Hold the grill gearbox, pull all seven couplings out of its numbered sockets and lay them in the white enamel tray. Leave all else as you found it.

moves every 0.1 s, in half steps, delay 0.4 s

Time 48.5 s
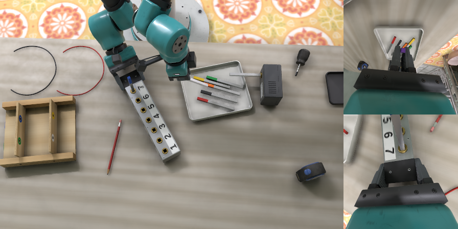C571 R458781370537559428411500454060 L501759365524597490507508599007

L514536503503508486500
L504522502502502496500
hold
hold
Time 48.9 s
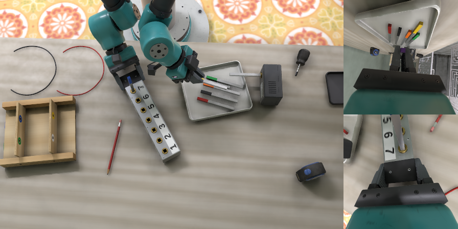C571 R458781370537559428411500454060 L510768367559579480528503596007

L501510502
L501520502
L500530500
L500534500
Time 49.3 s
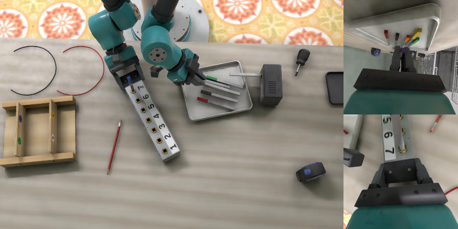C571 R458781370537559428411500454060 L512773368563575479532500595007

L500528500
L500518500
L500510500
hold
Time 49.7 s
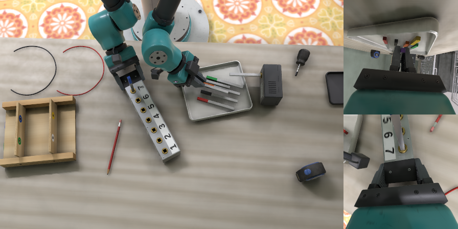C571 R458781370537559428411500454060 L512778368563575479532500595007

hold
L500500500500500500510
L500500500500500500507
hold
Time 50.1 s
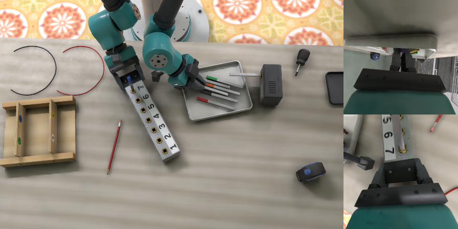C571 R458781370537559428411500454060 L512782368563575479532500595007

hold
L500498500
L500488500
L497474499499498503500
